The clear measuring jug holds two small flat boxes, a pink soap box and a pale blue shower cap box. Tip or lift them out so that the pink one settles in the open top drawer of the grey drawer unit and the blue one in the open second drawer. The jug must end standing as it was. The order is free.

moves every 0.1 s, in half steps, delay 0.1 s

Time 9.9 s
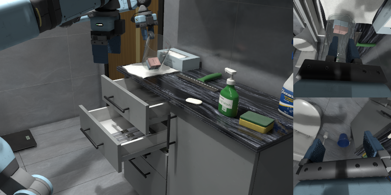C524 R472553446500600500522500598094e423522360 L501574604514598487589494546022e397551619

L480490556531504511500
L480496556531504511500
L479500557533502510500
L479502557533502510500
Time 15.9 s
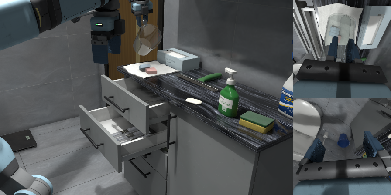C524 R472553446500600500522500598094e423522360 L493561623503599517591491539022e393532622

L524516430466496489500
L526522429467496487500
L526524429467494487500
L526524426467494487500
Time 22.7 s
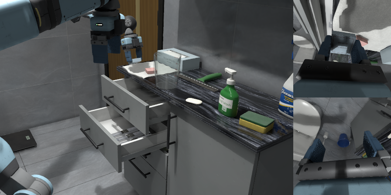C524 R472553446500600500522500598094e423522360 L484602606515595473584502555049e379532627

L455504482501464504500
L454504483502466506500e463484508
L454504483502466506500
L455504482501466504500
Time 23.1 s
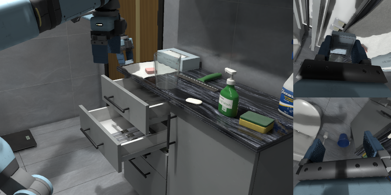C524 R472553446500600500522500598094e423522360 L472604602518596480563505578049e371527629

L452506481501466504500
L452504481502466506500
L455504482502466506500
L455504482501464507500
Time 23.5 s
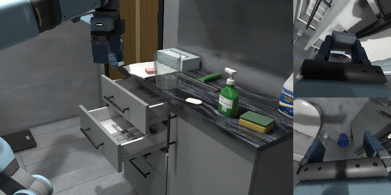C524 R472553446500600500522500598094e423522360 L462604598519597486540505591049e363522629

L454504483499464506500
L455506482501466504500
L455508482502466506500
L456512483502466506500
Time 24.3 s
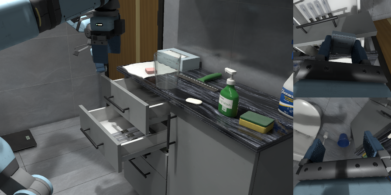C524 R472553446500600500522500598094e423522360 L443610590516599499486504599049e357516629

L480558490501466507500
L483560491502466506500
L483560491502464506500
L483556491501468504500
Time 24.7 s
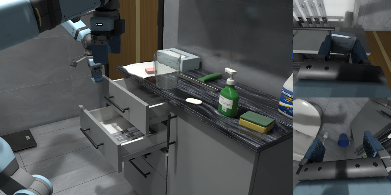C524 R472553446500600500522500598094e423522360 L438622588512599503461502592049e363520629

L489534496501480502500
L496510498
L500500500
hold
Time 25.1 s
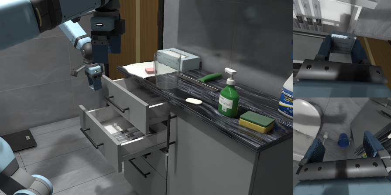C524 R472553446500600500522500598094e423522360 L436630587509599506446500584049e367523629

L500504500
L502528499
L500554497
L499572498
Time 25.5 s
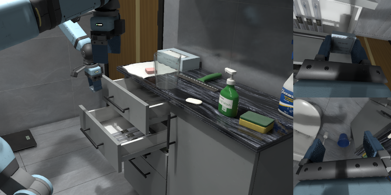C524 R472553446500600500522500598094e423522360 L436633586509599506446500584049e368524629

L500578500
L500580500
L500580500
L498580501
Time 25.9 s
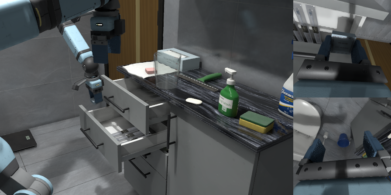C524 R472553446500600500522500598094e423522360 L436650586509599505446500584049e377532627

L500578500
L500574500
L500568500e533542484
L500558500e529534485
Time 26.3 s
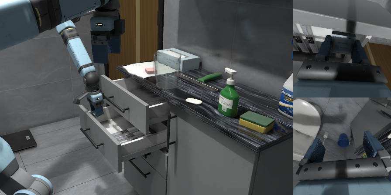C524 R472553446500600500522500598094e423522360 L436667586509599505446500584049e385543625

L502548499e525530486
L498544501
L500536500500500500513
L500522500
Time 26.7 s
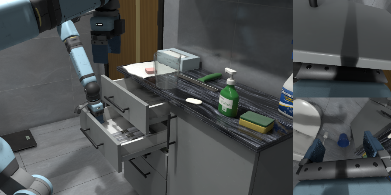C524 R472553446500600500522500598094e423522360 L436679586509599506447500585049e391550621

L500508500
hold
hold
hold
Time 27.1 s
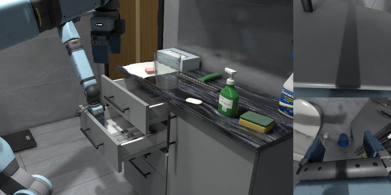C524 R472553446500600500522500598094e423522360 L436682586509599505446500584062e392552621

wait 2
L500456500
L500412500
L500396500
L500398500
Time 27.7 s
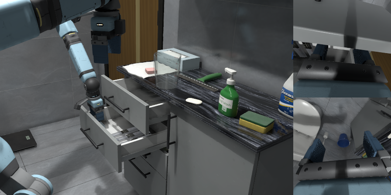C524 R472553446500600500522500598094e423522360 L436670586509599506446500584062e388546623

L503398500
L500400500
L500398500
L502398499500500500514
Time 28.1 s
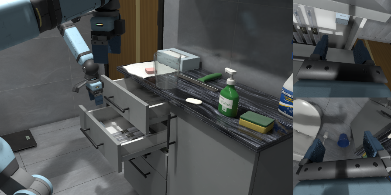C524 R472553446500600500522500598094e423522360 L436647586509599506446500584062e377533627

L508400504498502501500
L519404511500506503500e454468506
L527408515500508503500e460480504
L535412519498508504500
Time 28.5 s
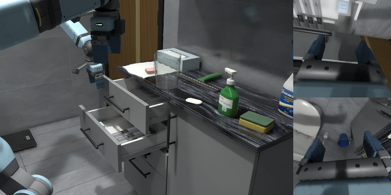C524 R472553446500600500522500598094e423522360 L439625588508600505449500586076e366523629

L549424520498510504500
L563440519498510504500
L578458518498510504500
L589470520500512503500
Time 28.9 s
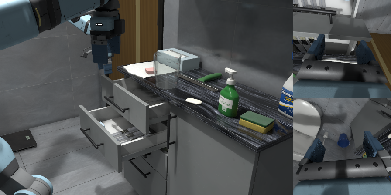C524 R472553446500600500522500598094e423522360 L451610592506600503455500589076e364522629

L594476520500512503500
L596478519498510501500
L596480519498510501500
L597482521500510503500
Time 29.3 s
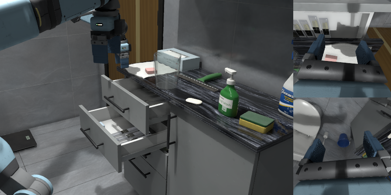C524 R472553446500600500522500598094e423522360 L471605597504600501463500593076e376530627

L597482521500510503500
L598480518500512503500
L596480519500512503500e579528464
L590482518500510503500
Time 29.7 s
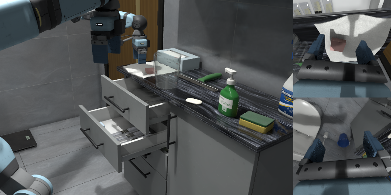C524 R472553446500600500522500598094e423522360 L493600601501600500471500596076e393539622

L556488510
hold
L500498503
hold
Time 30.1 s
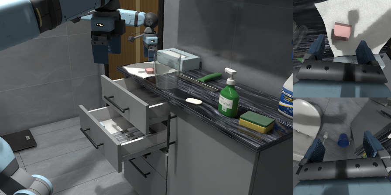C524 R472553446500600500522500598094e423522360 L502598603499600499474500597076e404542616

L501502502
L502502499
L502502499
hold
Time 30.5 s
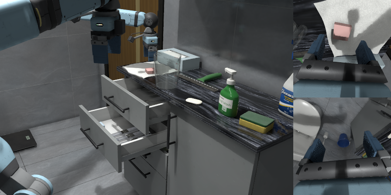C524 R472553446500600500522500598094e423522360 L503598603500600500474500597076e404542616

hold
L507532502
L512562503
L510560503
L504544502
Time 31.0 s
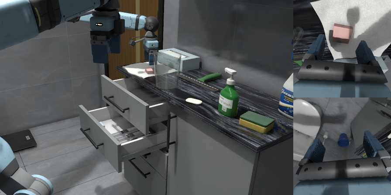C524 R472553446500600500522500598094e423522360 L504605603500600500474500597076e406545615

L500534500
L499530498500500500471
L502520499
L500510500
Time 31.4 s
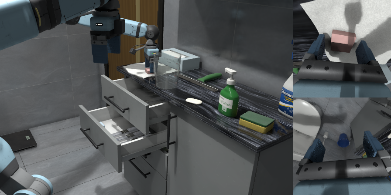C524 R472553446500600500522500598094e423522360 L504614604500600500474500597075e407547614

hold
hold
hold
L500500500500500500497
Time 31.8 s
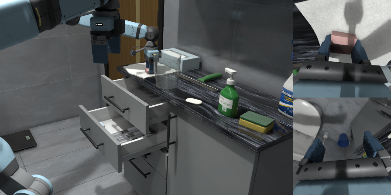C524 R472553446500600500522500598094e423522360 L504615604500600500474500597049e407548614

L500500500
hold
hold
hold
hold
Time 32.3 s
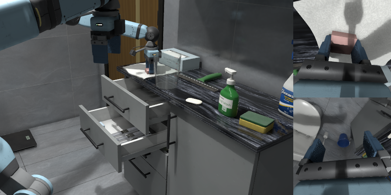C524 R472553446500600500522500598094e423522360 L504615604500600500474500597049e407548614

hold
L500500500
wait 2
L493466498
L484436495500496497500
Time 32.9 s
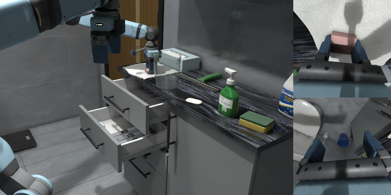C524 R472553446500600500522500598094e423522360 L504614604500600500474500597049e407548614

L456446486504488492500
L426474476504482489500
L409492472505480486500
L404502471506478485500
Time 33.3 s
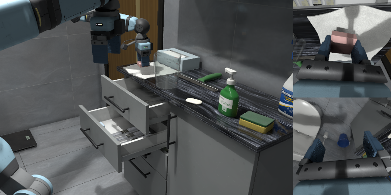C524 R472553446500600500522500598094e423522360 L492605600506600503465499594049e396541620

L408510470506478488500
L421524473504480489500
L447556481503482490500
L473580491502486493500
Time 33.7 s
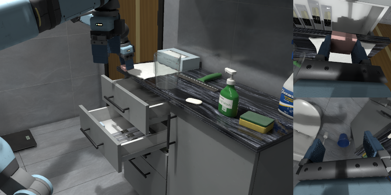C524 R472553446500600500522500598094e423522360 L474608594515598510450499587049e380532627

L490558497
hold
L499498498
L499498498
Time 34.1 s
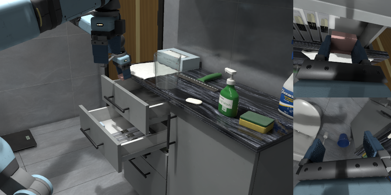C524 R472553446500600500522500598094e423522360 L472618593517598511446500584049e381533626

L500506500
L501530502
L501554502
L500570500
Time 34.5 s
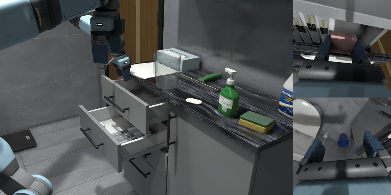C524 R472553446500600500522500598094e423522360 L472622593517598511446500584049e381534626

L502572499
L500562500
L500548500
L497542500
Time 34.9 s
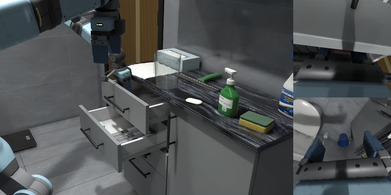C524 R472553446500600500522500598094e423522360 L472637593517598511447500584049e386540624

L500538500500500497513e514510495
L500524500e512502496
L502506499500500500500e506500498
L500500500
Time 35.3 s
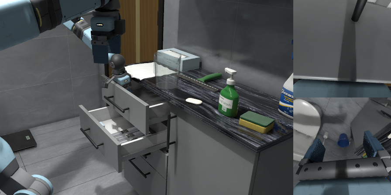C524 R472553446500600500522500598094e423522360 L472644593518598511447500585062e389542623

hold
hold
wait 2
L500460500
L500420500
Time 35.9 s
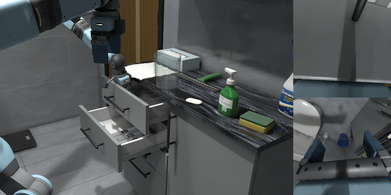C524 R472553446500600500522500598094e423522360 L472644593518598511446500584062e389542623

L500404500
L497408500500500500518
L492412496
L485414491
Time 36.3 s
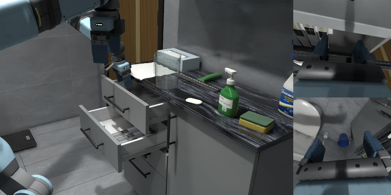C524 R472553446500600500522500598094e423522360 L472624593518598511446500584062e382535626

L479414486
L475420484
L483454488
L495486496
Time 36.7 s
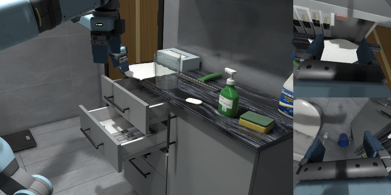C524 R472553446500600500522500598094e423522360 L467606590518598511446500584080e374529628

hold
L501502502
hold
hold
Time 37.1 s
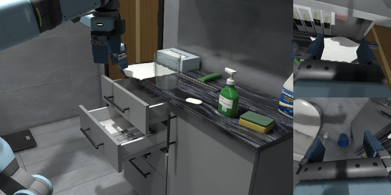C524 R472553446500600500522500598094e423522360 L467604589518598511446500584080e374528628

hold
hold
hold
hold
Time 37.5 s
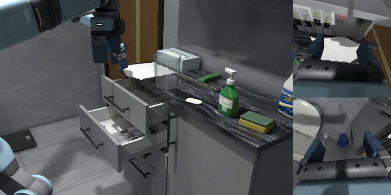C524 R472553446500600500522500598094e423522360 L467604589518598511446500584080e374528628

hold
hold
hold
hold
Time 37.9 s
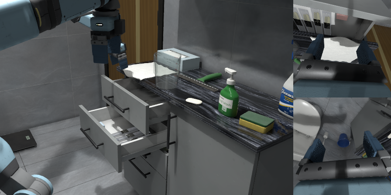C524 R472553446500600500522500598094e423522360 L467604589518598511446500584080e374528628

done
